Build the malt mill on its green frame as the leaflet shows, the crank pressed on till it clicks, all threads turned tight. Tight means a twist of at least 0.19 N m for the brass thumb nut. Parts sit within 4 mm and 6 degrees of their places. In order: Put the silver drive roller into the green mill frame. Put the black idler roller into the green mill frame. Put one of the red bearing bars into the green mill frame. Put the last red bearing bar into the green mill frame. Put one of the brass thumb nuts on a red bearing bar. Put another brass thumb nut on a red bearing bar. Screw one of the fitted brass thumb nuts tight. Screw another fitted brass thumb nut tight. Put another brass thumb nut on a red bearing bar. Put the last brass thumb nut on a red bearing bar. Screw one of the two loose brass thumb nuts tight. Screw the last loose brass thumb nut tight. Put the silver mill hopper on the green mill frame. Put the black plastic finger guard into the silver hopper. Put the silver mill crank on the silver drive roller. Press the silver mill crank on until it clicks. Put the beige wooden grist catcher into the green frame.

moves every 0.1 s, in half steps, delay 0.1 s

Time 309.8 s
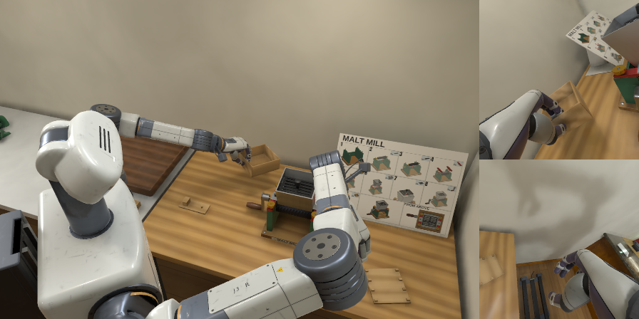C538 R557686393500600500544500410035t515522625i524572625m506572626r490541566l479539560e526623337 L494724525525595517422530445001t515461624i524446625m507445625r490458556l478459551e384660505

L494550469501450498500
L494558471500454500500
L493556473500460500500
L495550476500464500500
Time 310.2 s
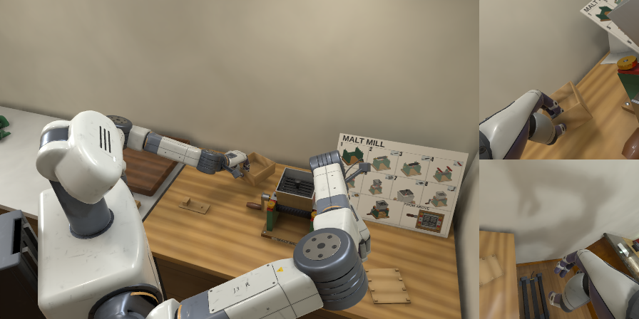C538 R557686393500600500544500410035t515522625i524572625m506572626r490541566l479539560e526623337 L493735520519595525444531423001t515461624i524446625m507445625r490458556l478459551e391672504

L494544477500468500500
L497536482500474500500
L496530486500478500500t503485494i498508497m499510495r500499500l500499500
L497524489502482501500
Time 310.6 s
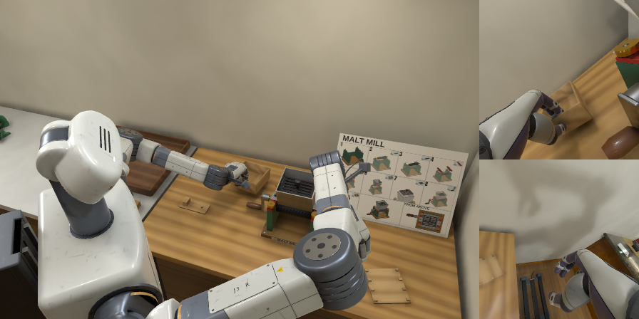C538 R557686393500600500544500410035t515522625i524572625m506572626r490541566l479539560e526623337 L491743516514595527460531413001t515461624i524446625m507445625r490458556l478459551e397682502

L498516493502488501500
L500510494500492500500
hold
hold
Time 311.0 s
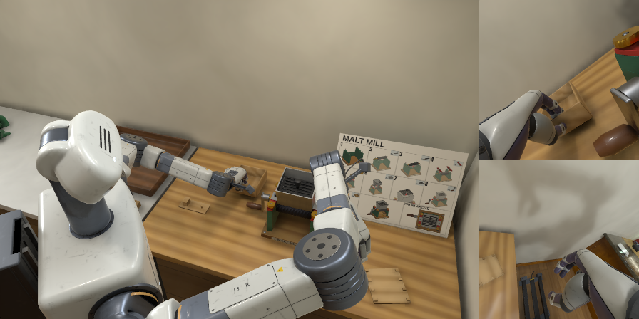C538 R557686393500600500544500410035t515522625i524572625m506572626r490541566l479539560e526623337 L491746515512595528466531411001t516461624i524446625m507445625r490457556l478458551e399685500

hold
L500500500
L500506500502500501500
L500510500
